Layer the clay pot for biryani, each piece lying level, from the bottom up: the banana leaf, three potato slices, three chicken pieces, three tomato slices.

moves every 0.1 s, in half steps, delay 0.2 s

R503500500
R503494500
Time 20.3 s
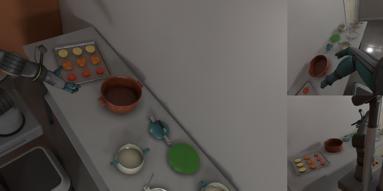C550 R453682414534553578570541441080t513490603i518589604m503590605e350669428

R503480500e500482500
R502462501e500464500
R502446501e500448500
R502440501e501444498
R503440500e501444498
R503448500e500446500
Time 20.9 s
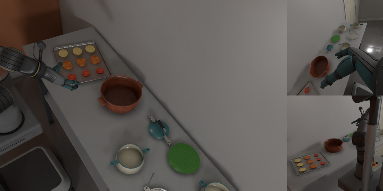C550 R453675414534553578570541441080t513490603i518589604m503590605e350661427

R503460500e499450502
hold
hold
hold
hold
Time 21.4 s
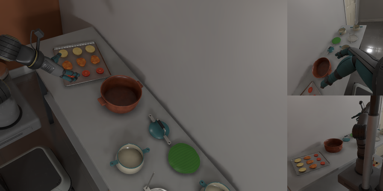C550 R453666414534553578570541441080t513490603i518589604m503590605e350652428

hold
hold
E499509
E497531
E494553
E493561
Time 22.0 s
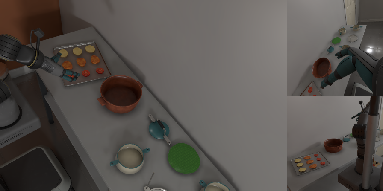C550 R453666414534553578570541441080t513490603i518589604m503590605e350653428

E495547
hold
hold
hold
hold
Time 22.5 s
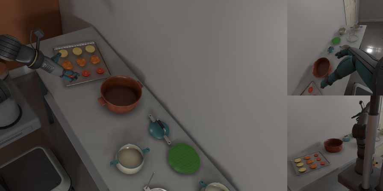C550 R453666414534553578570541441080t513490603i518589604m503590605e350653428

hold
hold
hold
Re504500508
Re509500514
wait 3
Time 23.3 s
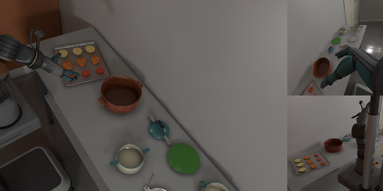C550 R453666414534553578570541441080t513490603i518589604m503590605e351653429

hold
B500496499
B500487498
B501475497
B501464495
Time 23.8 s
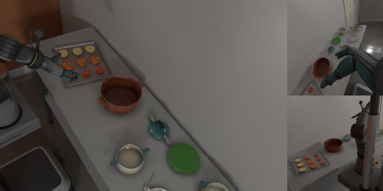C550 R454666413534553577570541441080t513490603i518589604m503590605e353653428

B502454494
B502446492
B502439491
B501434491
B501431491
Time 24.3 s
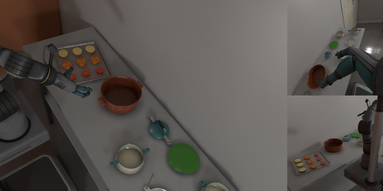C550 R473666389536553576568541439080t513490603i518589604m503590605e370652410

B502430490
B502431490
B502434491
B501438492
B501444492
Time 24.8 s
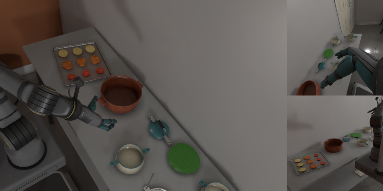C550 R497666359539553575566541437080t513490603i518589604m503590605e394653383

B501453493
B501463495
B501473496
B501484498
hold
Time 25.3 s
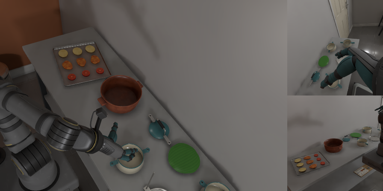C550 R510666340540553575564541436080t513490603i518589604m503590605e409653366

hold
hold
hold
hold
R504500500
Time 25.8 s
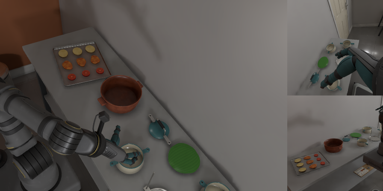C550 R510666341540553574565541436080t513490603i518589604m503590605e410653365

R515496502502500497500
R538490507505498489500
R569484515510498480500
R599478522518500471500
R626474530525504464500
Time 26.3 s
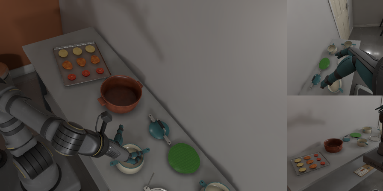C550 R515664342542549576567539437080t513490603i518589604m503590605e411651362

R645472532533510462500e558468449
R659480529542520463500e573470444
R664500525550532470500e585474440
R663532520555544480500e593480438
R650574517558554499500
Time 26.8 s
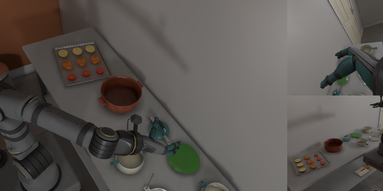C550 R546658348558516580572537441080t513490603i518589604m503590605e425644351

R627622516557560519500
R597668523553562540500
R556702538545560559500
R514720553537554573500
R473722568529544582500
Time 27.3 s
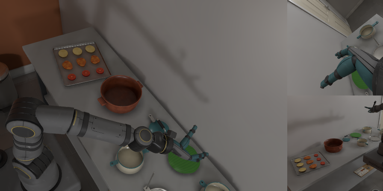C550 R573684352586501550536569438080t513490603i518589604m503590605e448644339

R443704575522532582500
R427670575516522576500
R426630565511514566500
R440586547507508549500
R461548528504504528500
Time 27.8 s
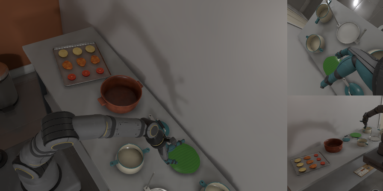C550 R562728367583545532475582448080t513490603i518589604m503590605e466651337

R484520511501502513500
hold
hold
hold
hold
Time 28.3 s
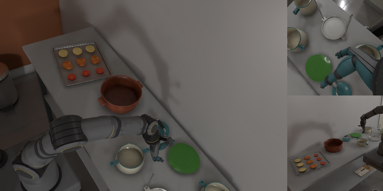C550 R557734370578555531464579450080t513490603i518589604m503590605e469652336

R508510495502500508500t500501501i500499501m500498500
R515522488502500515500t500507501i500493501m500493500
R522528483502502527500t500511501i500488501m500488500
R524528480503502533500t500514501i500489500m500488500
R526528478504502538500t500513500m500488500
R527532477505502541500t500512500i500493499m500488500
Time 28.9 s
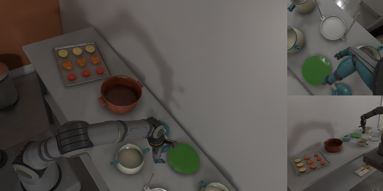C550 R560739367568566531451573452062t513502605i518576606m503578605e476658334

R526540481503502540500t500512500i500489500m500488500
R526548485503502537500t500513500i500488500m500488500
R522554495503502525500t500511500i500488500m500489500
R518552502502502515500t500503500i500495500m500495500e538558503
R510534504t500503500i500495500m500496500e522536499
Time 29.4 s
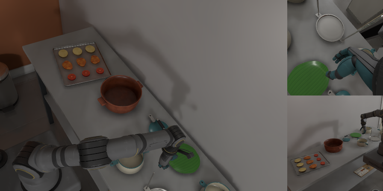C550 R565748364549581532433559454032t513518605i518563606m504562605e489673333

R506516502t500502499i500497499
Rt501511497i500492498m500496499
R500500500t500501500i500499500m500499500
Rt500507499i500495499m500497499
Rt499496501i500502501m500501500
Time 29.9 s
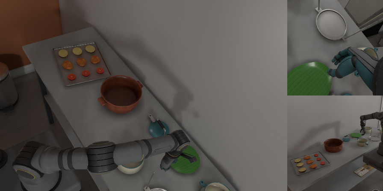C550 R566753365547582532432557455018t513525603i518555604m504557605e492678333

R500502500
R501518503i500503501
R501538503
R503554507
R505558508
R514544516
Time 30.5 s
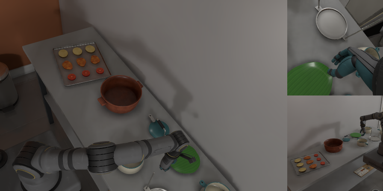C550 R566757365547582532432557455023t512521604i518557605m504558605e493680333

R525526520
R528508520
R523500517
R514496509
hold
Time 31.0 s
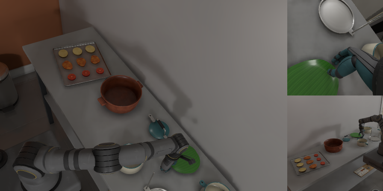C550 R570764368547582532432557455023t512521604i518557605m504558605e497687337

hold
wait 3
Rt500504500i500495500m500496500
hold
Rt500504500i500495500m500496500
Rt500504500i500494500m500496500
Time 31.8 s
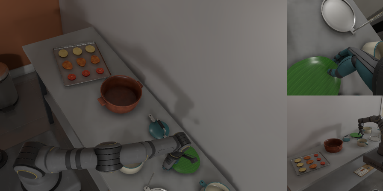C550 R571764369547582532432557455018t512523604i518554605m504555605e497688338

Ri500495500m500496500
Rt500503500i500494500m500496500
Rt500503500i500494499m500496500
Rt500503500i500494500m500496500
Rt500504500i500494499m500495500
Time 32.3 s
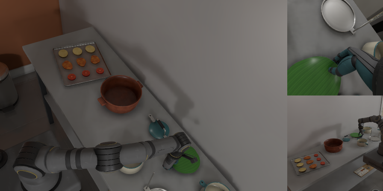C550 R571764369547582532432557455006t513528604i518546605m504549605e497688338

Rt500504500i500495499m500495500
Rt500504500i500494498m500495500
Rt500504500i500496499m500495500
Rt500505500m500495500
Rt500506500m500495500
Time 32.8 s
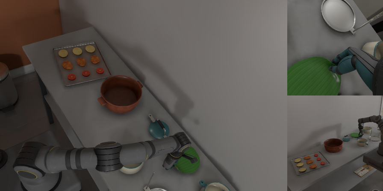C550 R571764369547582532432557455000t512531605i518542605m504542605e497688338

Rt500504499i499498499m500499499
Rt501509497i499494498m500497498
Rt502514495i499491496m500495497
Rt502516495i499490496
R503492502m501495498
R507476504498498499500
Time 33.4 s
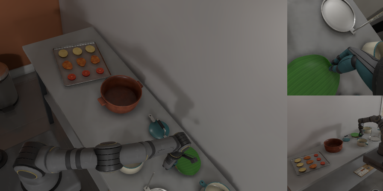C550 R571764369547582532432557455000t512532605i519540605m503540605e497688338

R512456507i497493497
R515436507500496500500
R514416500500492500500
R512398489500486500500
R501390472500478500500
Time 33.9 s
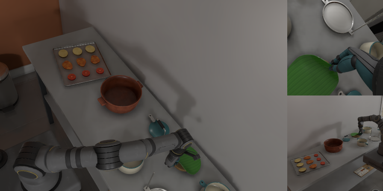C550 R573756370547582533433557453000t512533605i519539604m504540606e497687340

R486396458500470500500
R471404460500462500500
R460408482500458500500
R457412516500458500500
R461416551500460500500
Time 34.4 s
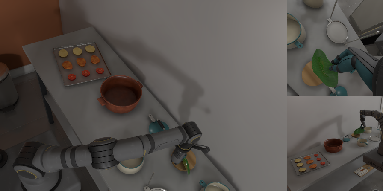C550 R571734364540582542444558441000t512533605i519539604m504540606e491675334

R464424576500460500500
R467428590500460500500t502514495
R466434595500458500500
R465438596502458501500
R461442596502458501500
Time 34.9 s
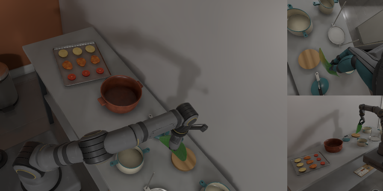C550 R562716377525582552465558426000t512533605i519539604m504540606e487669340

R455446594500460500500
R453456586500464500500
R452468576500470500500
R455482559500478500500
R462492545500484500500
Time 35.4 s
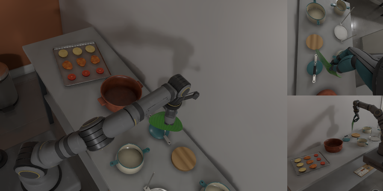C550 R551704399507582557490557419000t512533605i519539604m504540606e486668349

R469498530
R477504521502496501500
R483504513
hold
R497500501
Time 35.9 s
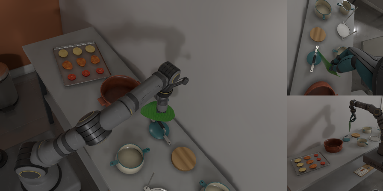C550 R544703406503582557496558418000t512533605i519539604m504540606e484666350

hold
hold
hold
hold
hold
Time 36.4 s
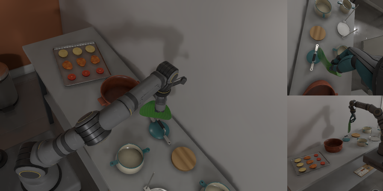C550 R544704407503582558496558418000t512533605i519539604m504541606e484666350

hold
hold
hold
hold
hold
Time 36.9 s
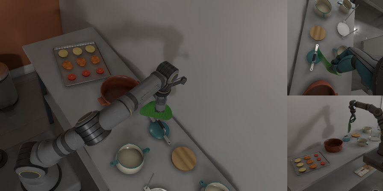C550 R544703407503582558496558418000t512533605i519539604m504541606e484666350

hold
B500501500
B500507500
B500518500
B500531500
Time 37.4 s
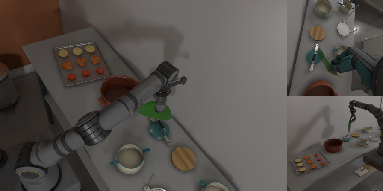C550 R543704407503582558496558419000t512533605i519539604m504541606e483666351

B500542500
B500551500
B500559499
B501565499
B501568499
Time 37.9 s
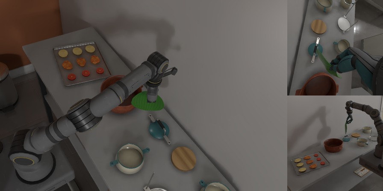C550 R532704423503582558496558419000t512533605i519539604m504540606e470666369

B500568500
B500566500
B500563500
B501557500
B500548500
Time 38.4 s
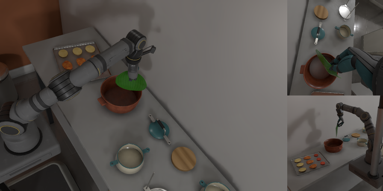C550 R512703451503582558496558418000t512533605i519539604m504540606e450666397

B500537500
B500526499
B500514499
hold
hold
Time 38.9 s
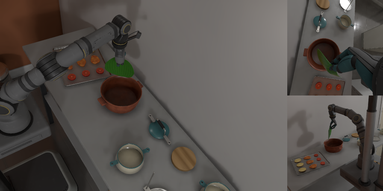C550 R500703468503582558496558418000t512533605i519539604m504540606e440666411

hold
hold
hold
hold
hold
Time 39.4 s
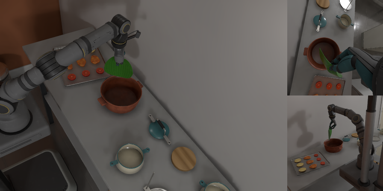C550 R500704468503582558496558418000t512533605i519539604m504540606e440666411

hold
hold
hold
hold
hold
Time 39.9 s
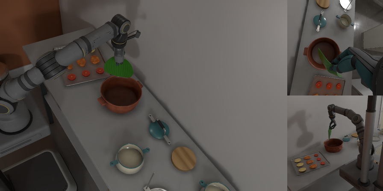C550 R500704468503582558496558418000t512533605i519539604m504540606e440666411

hold
hold
hold
hold
hold
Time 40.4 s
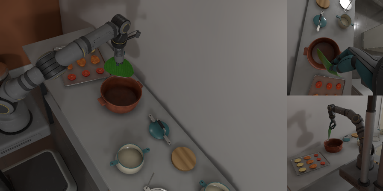C550 R500704468503582558496558418000t512533605i519539604m504540606e440666411

hold
hold
hold
hold
hold
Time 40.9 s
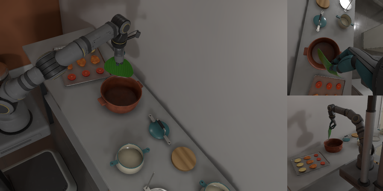C550 R500704468503582558496558418000t512533605i519539604m504540606e440666411

hold
hold
hold
hold
hold
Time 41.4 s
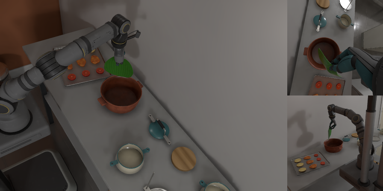C550 R500704468503582558496558418000t512533605i519539604m504540606e440666411

hold
hold
R508518505
R517536511
R525556516
R527566517500498500500
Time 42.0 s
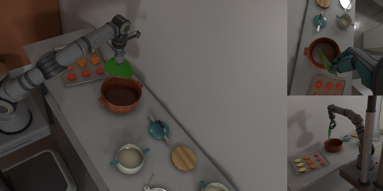C550 R501706468503582558496558418000t512533605i519539604m504540606e441667412

R524574515
R518578509
R510580506
R504580500
R502576489
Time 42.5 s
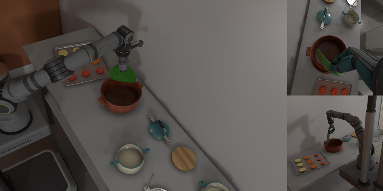C550 R506722472502582558496558418000t512533605i519539604m504540606e445673413

R500570477498500499500
R498564466493500500500
R498562458488500500500
R497562456483500501500
R500562455477500502500
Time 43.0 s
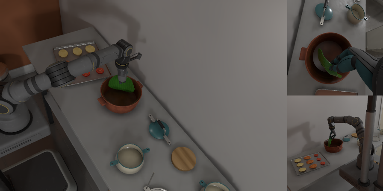C550 R506739466503584554497554416000t512533605i519539604m504540606e447675409

R498556458473500502500
R497552460471500501500
R497544463471500501500
R498538466473500502500
R500534467473500502500
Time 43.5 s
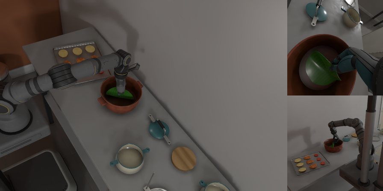C550 R505751457502592538496538408000t512533605i519539604m504540606e448678410

R499530471474500500500
R499526476476500501500
R498520480478500501500
R499516483483500501500
R499512487487500501500
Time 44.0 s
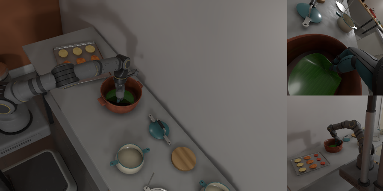C550 R505757450501598520496520402000t512533605i519539604m504540606e450682415

R501508491493500500500
hold
hold
hold
hold
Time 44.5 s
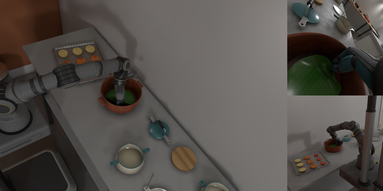C550 R505759448500599514496514401000t512533605i519539604m504540606e450683416

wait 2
Rt502508497i498498499m500500499
Rt501498499i500507501m499508500
Rt501492500i500514502m500513500
Rt502491500i500516501m500514500
Rt502492500i499515500m500509500
Rt501496500i499508499m500504500
Ri500503499
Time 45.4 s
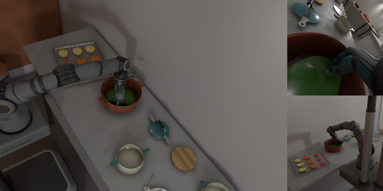C550 R505759448500599514496514401012t512526605i518550607m504552605e450683416

R499498497
Rm500503500
R499496497
R499484497
R499466497m499504500
R501442498
R500422500
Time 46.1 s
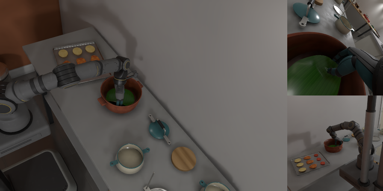C550 R505757449500599514496514401018t513523605i518555605m504554605e449682416

R500412504m500501501
R501412510m500498501
R502432515m501498500
R502454520
R502478515
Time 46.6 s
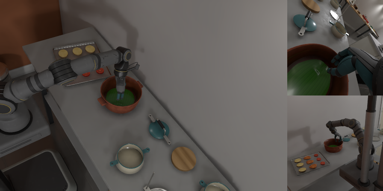C550 R505741450501599514496514401019t513523605i518555605m503556606e446677417

hold
hold
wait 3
Ri500502501m500499500
Rt499492501i499510502m500494497
Rt499480501i497522501m501483480
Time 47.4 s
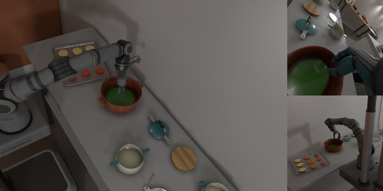C550 R505737452500599514496514401019t513523605i518555606m504555605e446677419

Rt500472500i496528499m501481465
Rt501473498i496525497m502488466
Rm501498479
Rt500491498m500500491
Rm500500496
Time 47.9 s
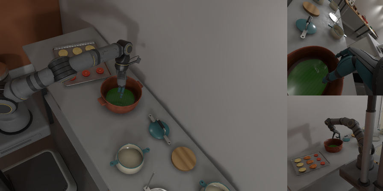C550 R505737452500599514496514401055t513493604i514586605m505536568e446677419

Rm500500496
hold
hold
hold
hold
hold
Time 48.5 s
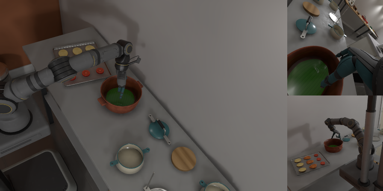C550 R505737452500599514496514401059t513490603i513587605m505536562e446677419

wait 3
R484500525501492498500t500505501i500498500
R468500551501484494500t500507501i499495501
R454500573504470490500t500505501i499497501
R450498580506462487500t500506501i500497500m500500499
R450498580507458485500t500501500i500503499m500501500
R449500579507456485500t500502501i500501500
R446502582508456486500t500506501i500496501m500500499
